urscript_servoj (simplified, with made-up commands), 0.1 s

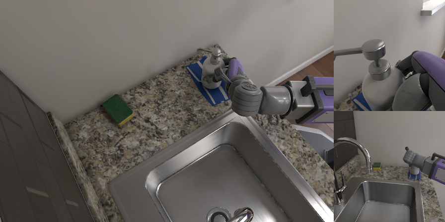R joints -16 99 28 -56 -93 141, 625 -23 996, 65 -30 -70, -42 -91 0, 63, tips 14 7 123, 21 84 123, 3 85 123, -13 81 119, -28 79 107. Torso joints 552. Camera 634 484 1709, 13 -42 -90, -97 -23 -4
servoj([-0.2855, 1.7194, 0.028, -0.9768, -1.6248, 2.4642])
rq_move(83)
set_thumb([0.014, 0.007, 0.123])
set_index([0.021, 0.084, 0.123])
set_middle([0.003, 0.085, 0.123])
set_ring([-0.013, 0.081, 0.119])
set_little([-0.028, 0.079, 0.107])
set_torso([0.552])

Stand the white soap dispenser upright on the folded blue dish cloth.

servoj([-0.2823, 1.6931, 0.034, -0.9744, -1.6682, 2.5196])
rq_move(124)
set_thumb([0.018, 0.037, 0.117])
set_index([0.020, 0.064, 0.121])
set_middle([0.004, 0.078, 0.122])
set_ring([-0.012, 0.077, 0.119])
set_little([-0.028, 0.080, 0.107])
